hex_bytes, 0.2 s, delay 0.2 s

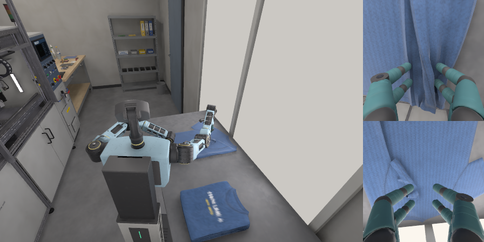R 233 868 1158, -2 100 9, -27 -9 96, 36, tips 18 -26 131, 19 26 131, -19 26 131, -19 -26 131. L -84 966 938, -4 99 15, 26 15 -95, 46, tips 18 31 131, 19 -31 131, -19 -31 131, -19 29 131. Base. Camera 1810, 0 56 83, 100 -1 0

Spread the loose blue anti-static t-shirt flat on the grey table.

800800800800800800AE18008008008008008008008008008008008008158627F180080080096C80080080080080080080080080080080C805800800800
